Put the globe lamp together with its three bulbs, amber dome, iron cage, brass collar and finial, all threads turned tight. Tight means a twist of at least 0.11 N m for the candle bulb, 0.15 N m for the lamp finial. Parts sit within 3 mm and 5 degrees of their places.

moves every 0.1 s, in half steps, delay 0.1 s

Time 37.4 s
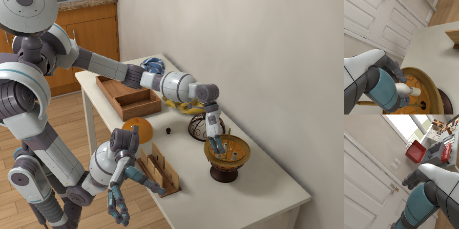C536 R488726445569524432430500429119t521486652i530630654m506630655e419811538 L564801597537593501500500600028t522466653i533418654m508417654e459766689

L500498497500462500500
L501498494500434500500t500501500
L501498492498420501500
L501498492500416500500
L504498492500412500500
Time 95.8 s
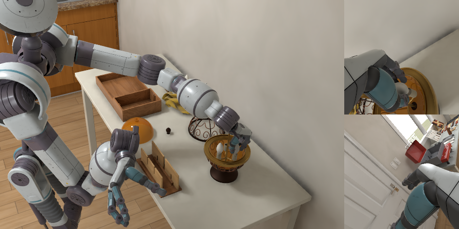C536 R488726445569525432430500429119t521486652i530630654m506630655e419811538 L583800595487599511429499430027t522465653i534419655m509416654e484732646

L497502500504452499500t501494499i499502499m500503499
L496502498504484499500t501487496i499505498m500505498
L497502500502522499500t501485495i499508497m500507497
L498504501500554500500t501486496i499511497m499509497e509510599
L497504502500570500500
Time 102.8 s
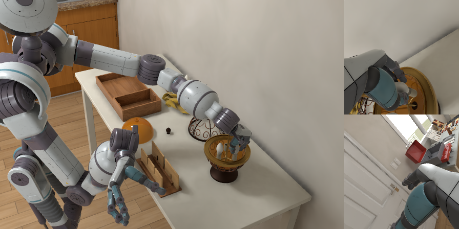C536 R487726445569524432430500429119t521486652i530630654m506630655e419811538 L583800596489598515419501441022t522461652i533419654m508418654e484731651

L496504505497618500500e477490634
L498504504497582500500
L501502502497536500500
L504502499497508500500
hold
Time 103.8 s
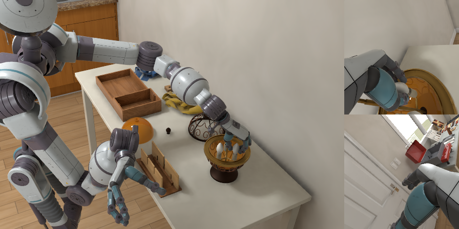C536 R488725445569524432430500429119t521486652i530630654m506630655e419811538 L582801596503598518401500515023t522463653i534419654m508418654e480729677

Lt500500499i500499500m500499500
L501502502500498500500i500498500m500499500
L503500500498462501500i500499500m500499500
L503498498500416503500t500499500e519504417
L505496494501388502500i500501500
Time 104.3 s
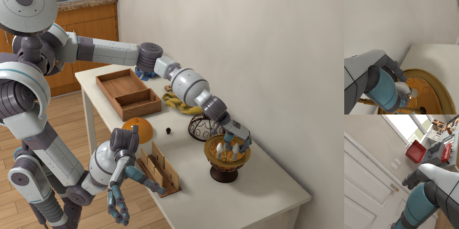C536 R488725446569524432430500429119t521486652i530630654m506630655e419811538 L582801597499599517400500498028t522465652i534417654m508416654e480730675

L507494492503380500500t500503501i500499500m501501500e521500350
L505496496503394500500t500503501m501504500e511498350
L503498498504412502500m501505500
L501500502504424502500t500498500i500501500m500501499
L497504500504442502500t501491498i500504499m500503498
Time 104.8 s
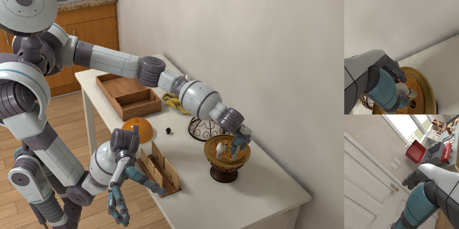C536 R488725445569524432430500429119t521486652i530630654m506630655e419810538 L583800596486599510435499424030t522467653i534416654m509417655e484730643

L498500497504470499500t501485496i499507498m499506497
L500500497503506498500t501485496i499507499m499507498
L500500500502542499500i499508499m499508498e510508581
L498502501500564500500m500509497
L498504501499578498500t502488497i499508498m500509497
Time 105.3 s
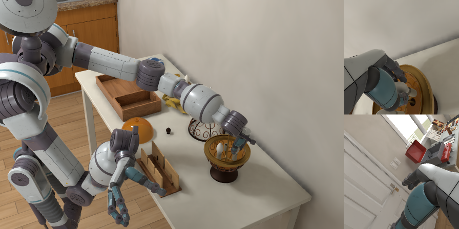C536 R488726445569524432430500429119t521486652i530630654m506630655e419811538 L583800596485598510446500416023t521461652i533418654m508418654e484730635

L497502500499596498500t501487497e494500643
L496502501499612498500
L497502502497620500500e478490646
L497502502497608500500t501491498i499504499m500505498
L500500503497566500500t500498500i500501500m500501500
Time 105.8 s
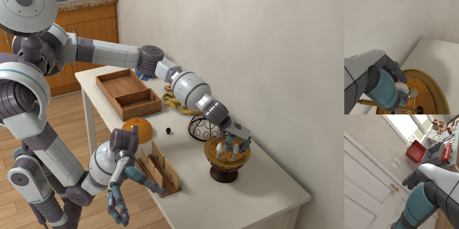C536 R488725445569524432430500428119t521486652i530630654m506630655e419811538 L582801596499598519400500497022t521463652i533420654m508419654e482730669

Lt499500500i500499500m500499500
Lt499500500i500499500m500499500
Lt500500499i500499500m500498500
L500500500t500500499i500499500
hold
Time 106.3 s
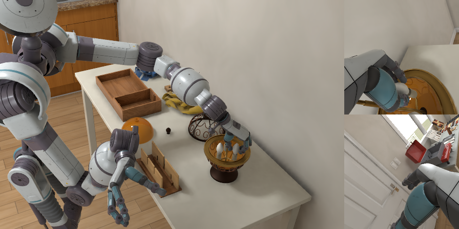C536 R488726445569524432430500429119t521486652i530630654m506630655e419811538 L583801596503598518401500515027t521465653i534419654m508417654e480730677

hold
L502500499500486500500t500499500
L502498499500444500500e512500447
L503498498500404503500
L505496494501384502500e523502363
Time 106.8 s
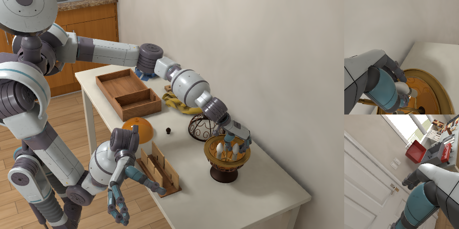C536 R488725446569524432430500429119t521486652i530630654m506630655e419811538 L583801597498599517400500490027t521465652i534418654m508417654e481730673

L505498494504384502500t500502501i500499500m501502500e518502350
L504498495506400501500m501501500e510498356
L503498500503416500500t501495499i500502500m500503499
L501498502503428500500t501487497i499506499m500506498
L497500500503454500500t502483496i499508498m500508497
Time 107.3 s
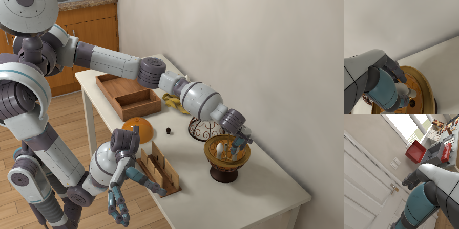C536 R488726445569524432430500429119t521486652i530630654m506630655e420811538 L584800596485599508445499417026t521465653i534418654m509417654e484731640

L498502497504484499500
L499502498503522500500i499508498m499509497
L497504500502552499500e504508590
L496506501500570500500
L496506501499586498500m500509497
